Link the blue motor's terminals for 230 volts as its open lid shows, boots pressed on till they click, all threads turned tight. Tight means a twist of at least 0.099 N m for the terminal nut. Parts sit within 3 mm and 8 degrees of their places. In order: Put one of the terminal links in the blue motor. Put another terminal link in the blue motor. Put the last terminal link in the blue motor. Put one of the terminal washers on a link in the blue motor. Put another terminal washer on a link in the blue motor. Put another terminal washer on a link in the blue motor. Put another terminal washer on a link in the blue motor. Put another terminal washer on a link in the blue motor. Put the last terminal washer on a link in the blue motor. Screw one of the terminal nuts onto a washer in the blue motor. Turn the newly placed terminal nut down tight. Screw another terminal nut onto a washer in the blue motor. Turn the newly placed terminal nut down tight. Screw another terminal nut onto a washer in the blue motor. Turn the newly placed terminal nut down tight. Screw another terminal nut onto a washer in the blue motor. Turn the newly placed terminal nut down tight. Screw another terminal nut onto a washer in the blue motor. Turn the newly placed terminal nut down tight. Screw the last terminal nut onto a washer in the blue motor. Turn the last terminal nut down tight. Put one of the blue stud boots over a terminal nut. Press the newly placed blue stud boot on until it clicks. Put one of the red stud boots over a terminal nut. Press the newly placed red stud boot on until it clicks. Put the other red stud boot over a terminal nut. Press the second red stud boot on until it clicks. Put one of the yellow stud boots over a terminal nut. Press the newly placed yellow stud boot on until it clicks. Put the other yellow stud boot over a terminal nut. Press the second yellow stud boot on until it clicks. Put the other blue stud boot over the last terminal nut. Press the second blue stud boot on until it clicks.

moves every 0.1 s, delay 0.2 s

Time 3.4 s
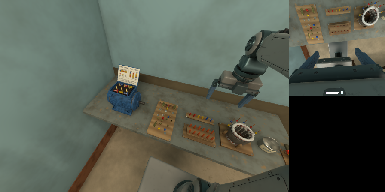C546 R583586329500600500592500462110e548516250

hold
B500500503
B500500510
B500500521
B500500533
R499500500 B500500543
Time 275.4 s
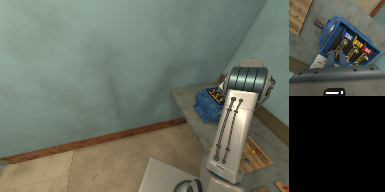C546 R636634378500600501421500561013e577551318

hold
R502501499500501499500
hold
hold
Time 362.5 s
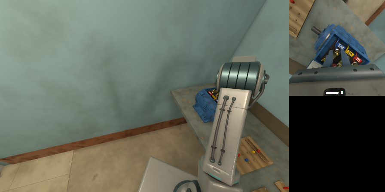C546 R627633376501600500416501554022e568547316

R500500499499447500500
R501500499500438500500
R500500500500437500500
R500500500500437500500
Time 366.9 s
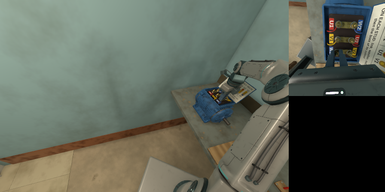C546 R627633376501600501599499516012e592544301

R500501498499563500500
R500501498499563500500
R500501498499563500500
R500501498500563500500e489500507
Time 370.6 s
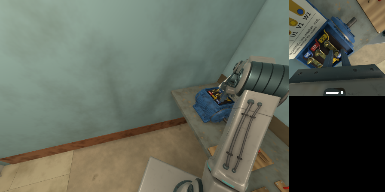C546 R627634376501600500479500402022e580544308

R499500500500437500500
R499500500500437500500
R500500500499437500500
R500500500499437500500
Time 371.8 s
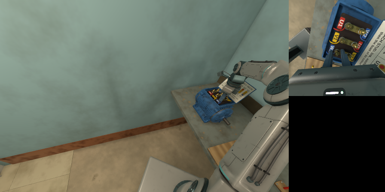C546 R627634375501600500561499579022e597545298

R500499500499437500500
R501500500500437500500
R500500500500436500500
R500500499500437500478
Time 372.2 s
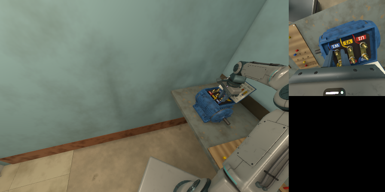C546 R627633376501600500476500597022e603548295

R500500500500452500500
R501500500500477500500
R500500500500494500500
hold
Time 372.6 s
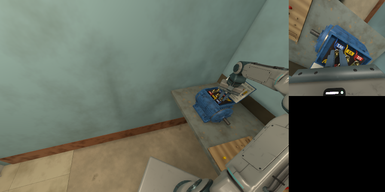C546 R627634376501600500416501554013e607551293

R500500500500516500500
R500500500500540500500
R500500500500557500500
R500500500500562500500
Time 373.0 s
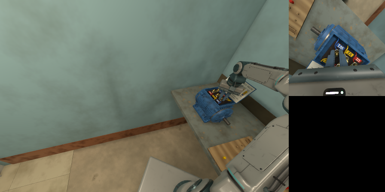C546 R627634376501600500424501565012e605550294

R500500499500563500500
R501500499500563500500
R501501499500563500500
R501501499500563499500e488495507
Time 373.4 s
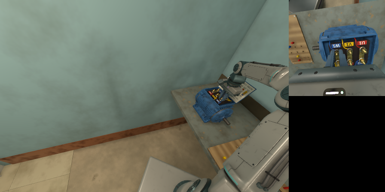C546 R627634376501600500512499599012e599546297

R501501499500563499500
R500501499500563500500
R500501499500563500500
R500501499500563500500
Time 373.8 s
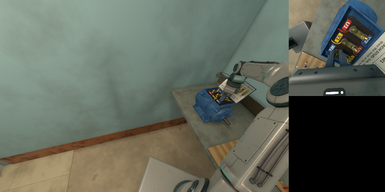C546 R627634376501600501579499562012e594545300

R500501498500563500500
R500501498500563500500
R500501498500563500500
R500501498500563500500
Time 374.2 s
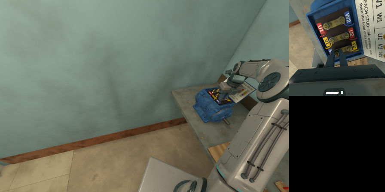C546 R627634376501600501594499467012e588543303

R500501498500563500500
R500501498500563500500
R500501498500563500500
R500501499500563500500
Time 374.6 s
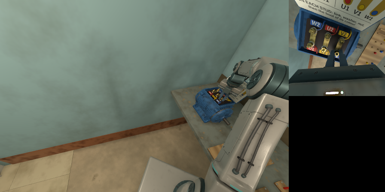C546 R627634376501600501533500406012e582543307

R500501499500563500500
R500501499500563500500
R500501499500563500500
R500501499500563500500
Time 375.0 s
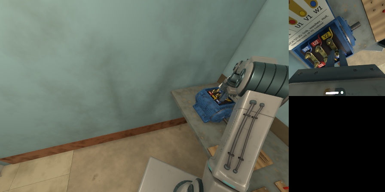C546 R627634376501600500447501415012e576544311

R500501499500563500500e489503507
R500501499500563499500
R501501499500563499500
R501501499500563499500
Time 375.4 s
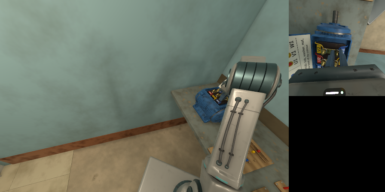C546 R627634376501600500403501477012e571546314

R501501499500548499500
R501501499500524499500
hold
R501501499500501500500
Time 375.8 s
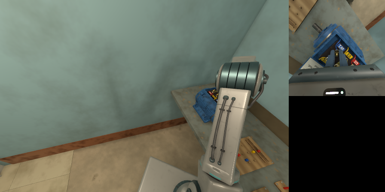C546 R627634376501600500413501549013e567547317

R501501499500500500510
hold
hold
hold
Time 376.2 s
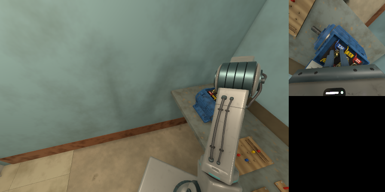C546 R627634375501600500414501551023e567547317

hold
R500499501
R500493500
R500485499
R500474495500497500500
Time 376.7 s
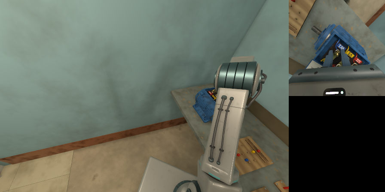C546 R627633375501600500414501551023e567547317

R499469488500494500500
R499479471500490500500
R498495454500488500500
R498508445500486501500
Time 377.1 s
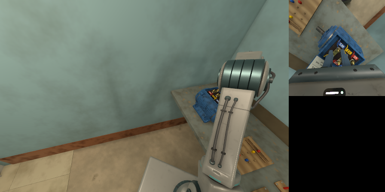C546 R627623370501600500410501544023e566541311

R498514445499485500500
R499519447499484500500
R498522449499482500500
R498524450500481501500
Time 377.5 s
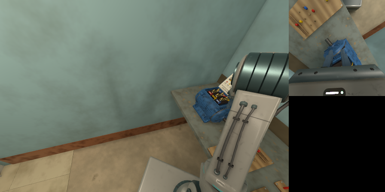C546 R626628348501600500403501524023e564531298

R498525450500480500500
R499527451500480500500
R499528452499480500500
R499530453499480501500
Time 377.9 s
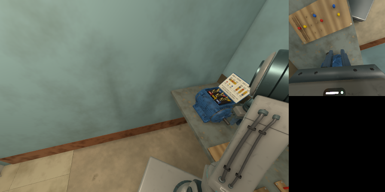C546 R625641325501600501400501493023e567527289

R499532454500480500500
R498534456500481500500
R498535458500482500500
R499538461499482501500
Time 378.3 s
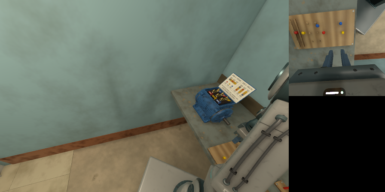C546 R625652308501600501405501469023e573526285

R499540464499483500500
R499538472500485500500
R499533481500487500500
R500525490500490500500
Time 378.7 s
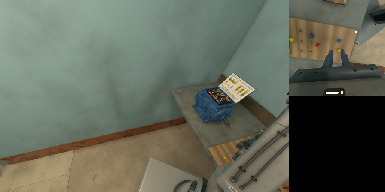C546 R625668294501600500415500447023e586531284

R500518496500492500500
R500509499
R500503499500498500500
hold
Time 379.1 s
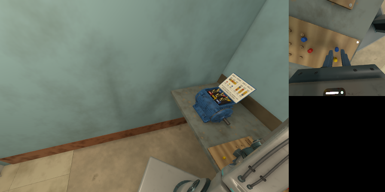C546 R625676291501600500422500438023e595536284

hold
R500506501
R500512501
R500513500
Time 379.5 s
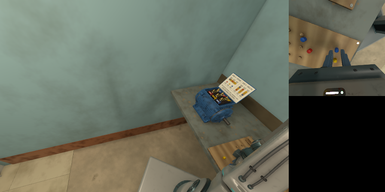C546 R625677291501600500422500437023e595536284

R500510500
R500505500
hold
hold
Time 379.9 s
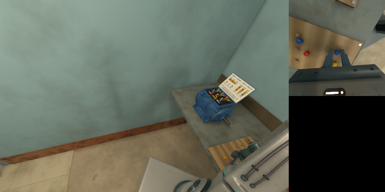C546 R625681291500600500422500437023e599539285

R500500500500500500478
hold
hold
hold
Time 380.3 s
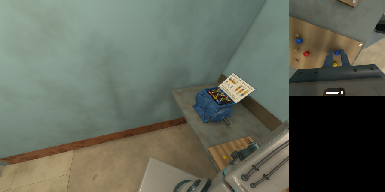C546 R625681291500600500422500437013e599539285

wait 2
R500493501
R500484503
R500472510
R501464518
R503458528500499500500e464481499
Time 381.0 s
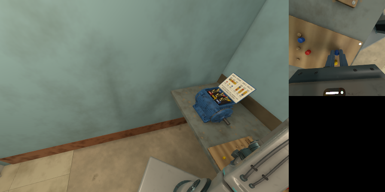C546 R625677292501600500422500437013e593535285

R503457535500498500500
R503459539500497500500
R503461542500495500500
R504463545500494500500
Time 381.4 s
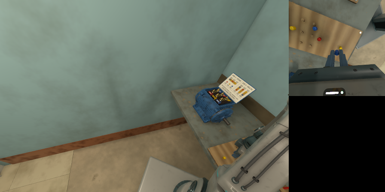C546 R626660304501600500423500436013e579528285

R504465546500492500500
R504467547500491500500
R504468548500490500500
R503470550500490500500
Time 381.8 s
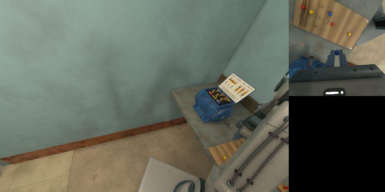C546 R627645322501600500430500429013e573527286

R503472551500489500500
R504474551501489500500
R505475552501488500500
R504477553500488500500
